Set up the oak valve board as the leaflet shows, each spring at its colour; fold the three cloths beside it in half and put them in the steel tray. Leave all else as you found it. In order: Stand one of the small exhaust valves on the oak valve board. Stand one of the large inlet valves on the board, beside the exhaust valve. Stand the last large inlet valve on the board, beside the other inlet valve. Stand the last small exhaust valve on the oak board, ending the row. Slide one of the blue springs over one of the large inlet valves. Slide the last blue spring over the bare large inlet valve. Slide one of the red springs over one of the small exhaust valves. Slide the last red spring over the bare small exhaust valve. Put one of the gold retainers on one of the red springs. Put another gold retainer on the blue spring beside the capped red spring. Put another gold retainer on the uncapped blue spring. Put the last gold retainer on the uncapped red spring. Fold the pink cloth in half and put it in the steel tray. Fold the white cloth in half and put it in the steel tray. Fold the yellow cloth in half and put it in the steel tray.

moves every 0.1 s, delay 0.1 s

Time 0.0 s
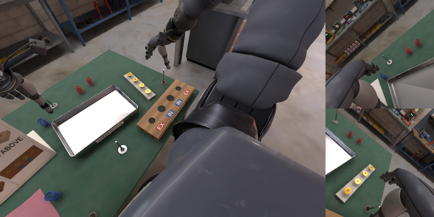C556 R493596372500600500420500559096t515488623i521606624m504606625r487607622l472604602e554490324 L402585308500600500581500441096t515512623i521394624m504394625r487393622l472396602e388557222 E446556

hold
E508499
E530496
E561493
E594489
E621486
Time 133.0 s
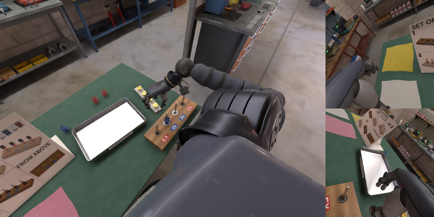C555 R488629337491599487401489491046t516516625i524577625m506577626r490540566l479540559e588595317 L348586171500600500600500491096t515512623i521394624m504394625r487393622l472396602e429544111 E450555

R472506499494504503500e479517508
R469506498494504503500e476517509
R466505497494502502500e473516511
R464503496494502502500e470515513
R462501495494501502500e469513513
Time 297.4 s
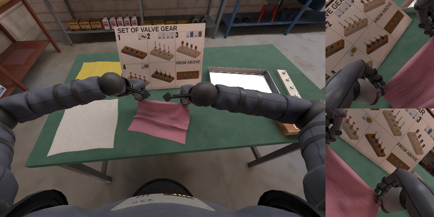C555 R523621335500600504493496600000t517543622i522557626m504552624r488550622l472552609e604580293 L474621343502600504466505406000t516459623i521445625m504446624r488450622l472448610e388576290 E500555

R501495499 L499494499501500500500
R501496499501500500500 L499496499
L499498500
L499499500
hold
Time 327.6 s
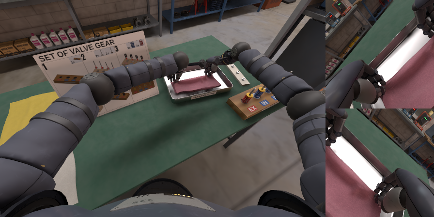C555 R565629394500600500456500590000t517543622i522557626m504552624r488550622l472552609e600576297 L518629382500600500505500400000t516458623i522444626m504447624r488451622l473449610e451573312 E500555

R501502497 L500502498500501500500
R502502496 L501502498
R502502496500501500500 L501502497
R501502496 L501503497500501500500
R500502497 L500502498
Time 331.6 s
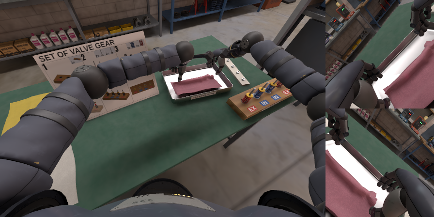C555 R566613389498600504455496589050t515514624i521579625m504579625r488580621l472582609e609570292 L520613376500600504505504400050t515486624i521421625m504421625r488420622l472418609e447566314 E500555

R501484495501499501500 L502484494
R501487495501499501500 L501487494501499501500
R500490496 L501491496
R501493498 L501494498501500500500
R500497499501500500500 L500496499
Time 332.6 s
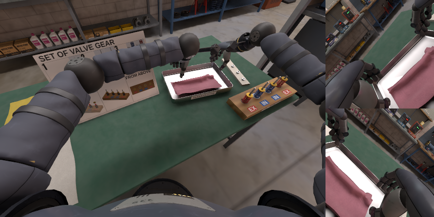C555 R566605384496600506454493589050t515514624i521579625m504579625r488579621l472581609e613568289 L519605372499600507506507400048t515485624i521422625m504421625r488421622l472419609e446563314 E500555

R491493476501503501500t500502500i500498500 L490493481502503500500t500498500m500502500
R489491469502504501500t500506500i500497500 L487491475502504500500t500494500i500503500
R486490464502504501500t500499500i501500500 L484489471502504500500t500502500i500501500
R483489462502504501500i500501500e516494481 L482490469502504500500i500499500e471496498
R478491463502505501500i500501500e511494486 L477492471501504500500i500499500e469496497
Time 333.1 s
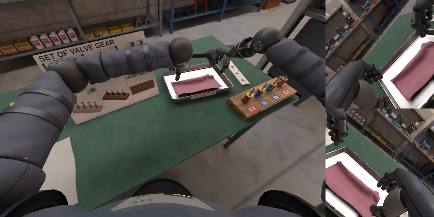C555 R560600369495599510461489591045t515517624i521577625m504577625r488578621l472580609e621567280 L513600359500599512499512401044t515482624i521424625m504423625r488422622l472420609e432562314 E500555

R474493466501506500500 L471494474501504500500i500499500e466497494
R471496468500506500500 L467496476500504500500
R468497470500506500500 L464498478500504500500
R467498470499506500500 L464498479500504500500
R467498470499507500500 L464498479500504500500
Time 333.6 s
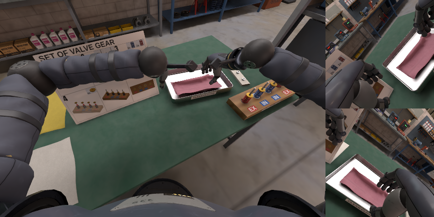C555 R544598351496599512472487595046t515516624i521577625m504577625r488578621l472580609e621567280 L495598346502599514492514401046t515484624i521423625m504423625r488422622l472420609e411562308 E500555

R468497470500507500500 L464498478499503500500
R468497470500506500500 L465498479499503500500e462496479
R472497473500505500500 L469498481500504501500e466494479
R476498478500505500500 L474498484500503501500
R483499484500504500500 L482499489500502500500
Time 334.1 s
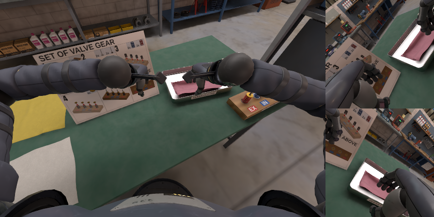C555 R527597335497599513484486598046t515516624i521577625m504577625r488578621l472580609e612570290 L476597335502599514485514402046t515484624i521423625m504423625r488422622l472420609e392561297 E500555

R489499490500502500500 L488500493
R495499495 L494500496
hold
hold
hold
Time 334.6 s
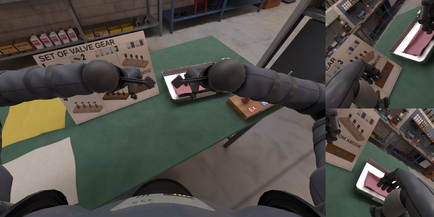C555 R525596333498599514485486598046t515516624i521577625m504577625r488578621l472580609e609571293 L474597333502599514485514402046t515484624i521423625m504423625r488422622l472420609e388561294 E500555

B499500500
B490500500
R500500500 L500499500 B476500500
B466500501
B466500501
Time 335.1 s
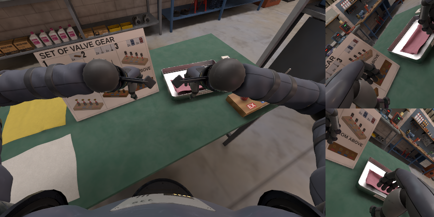C555 R525596333498599513485487598046t515516624i521577625m504577625r488578621l472580609e609571295 L474597333502599513484514402046t515484624i521423625m504423625r488422622l472420609e388561296 E500555

B476500501
B490500503
B498500511
B498500523
L499500499 B495500537
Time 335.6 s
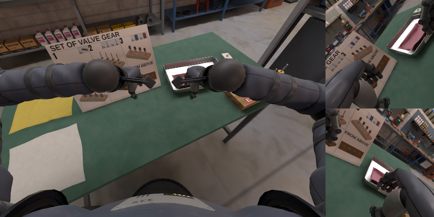C555 R525597333497599513485487598046t515516624i521577625m504577625r488578621l472580609e608571291 L474597333502599513485513402046t515484624i521423625m504423625r488422622l472420609e388561292 E500555

R497497495 B492500549
L498498496 B491499559
B490499567
L499501502 B490499571
R500500500 B489499573
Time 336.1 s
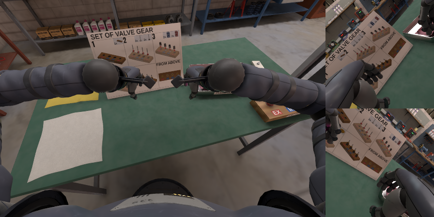C555 R525597333498599513485487598046t515516624i521577625m504577625r488578621l472580609e608571292 L474597333502599513485514402046t515484624i521423625m504423625r488422622l472420609e388561293 E500555

B489499572
B490499569
B491499562
B492499554
B493500543
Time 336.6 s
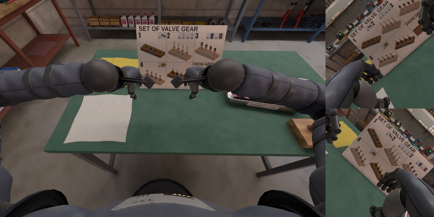C555 R525596333498599513485486598046t515516624i521577625m504577625r488578621l472580609e608571293 L474597333502599514485514402046t515484624i521423625m504423625r488422622l472420609e388561294 E500555

B495500530
L502500500 B498500517
R503500500
hold
hold
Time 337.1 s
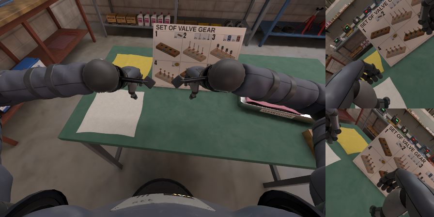C555 R525596333498599513485486598046t515516624i521577625m504577625r488578621l472580609e609571292 L474597333502599514485514402046t515484624i521423625m504423625r488422622l472420609e388561294 E500555

L500499499
hold
hold
hold
R495502500t500501500r500499500l500499500 L495502501m500499500r500501500l500501500
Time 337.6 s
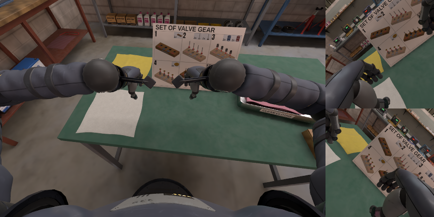C555 R525596333498599513485486598046t515516624i521577625m504577625r488578621l472580609e609571293 L474597333502599514485514402046t515484624i521423625m504423625r488422622l472420609e389561294 E500555

R489505500499500500500i500499500m500499500 L489505500499500500500t500495500i500503500m500501500
R481508500499501500500 L482508501499501500500t500499500i500501500m500499500
R476510500499501499500 L476510502499501500500t500493499i500503499m500502500
R472512500498501499500 L472511502498501500500t500501500i500499500m500501500
R470513500498501500500 L470512502498502501500
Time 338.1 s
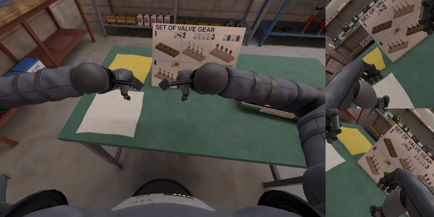C555 R513602333498599511486489598044t515517624i521577625m504576625r488577621l472579609e598574299 L462602334502599511483511402040t515480624i521425625m504424625r488423622l472421609e380562285 E500555

R469513500498502500500 L469513503498502501500
R470513500e469505514 L469514502498501500500
R469513500498501500500 L469513502498501500500
R469513500498501500500 L469513502498501500500
R470513500498501500500 L470513503498501500500
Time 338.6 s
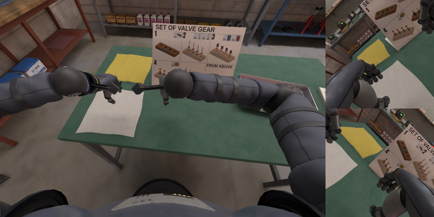C555 R498608333499600507488493599044t515517624i521577625m504576625r488577621l472579609e581578307 L447608335502600507480508402043t515482624i521424625m504424625r488423622l472421609e369562269 E500555

R470513500498501500500 L470513503498501501500e489494477
R469513500499501500500 L470513502498501501500e490493478
R469513501499501500500 L469513502498501500500
R470514500498502500500 L469513502498501500500
R470513500498502500500 L469513503498501501500
